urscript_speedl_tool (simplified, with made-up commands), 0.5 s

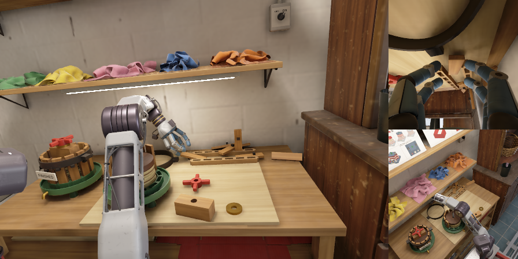R -93 391 953, 56 81 -18, 34 -3 94, 42, tips 18 -29 147, 18 29 147, -18 29 146, -18 -29 146. Base. Camera 458, -3 31 95, 99 11 0

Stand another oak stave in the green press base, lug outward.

speedl(in_tool([-0.004, 0.007, 0.012, 0.00, 0.02, 0.05]), a=5)
rq_move(170)
set_thumb([0.000, 0.000, 0.000])
set_index([0.000, 0.000, 0.000])
set_middle([0.000, 0.000, 0.000])
set_ring([0.000, 0.000, 0.000])
set_base([0.000, 0.000, 0.000])
